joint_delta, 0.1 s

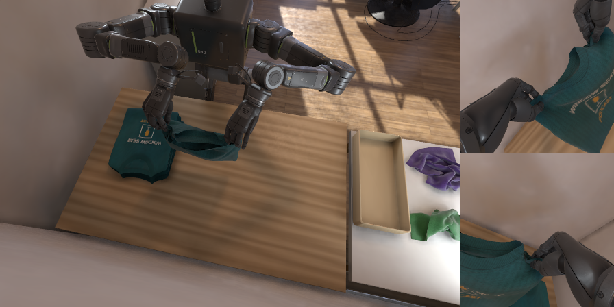R joints 114 18 -86 101 -118 100 -91, 507 -29 390, 23 -6 -97, 95 -22 24, 0, tips 15 41 125, 21 53 126, 1 50 126, -13 47 121, -28 49 109. L joints 101 59 -70 114 76 -72 37, 493 205 386, 22 -8 -97, -91 33 -24, 0, tips 22 -51 121, 22 -66 127, 4 -44 125, -12 -56 122, -32 -65 113. Torso joints 311. Base. Camera 840 287 1070, -39 -11 -92, -24 97 -1

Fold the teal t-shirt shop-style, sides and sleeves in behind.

R493454488461483489507500t505538479i497475488m503489494r500500500l500501500 L476534505486505534453500t495495497i499514496m500502499r500500500l500500500 B500500500
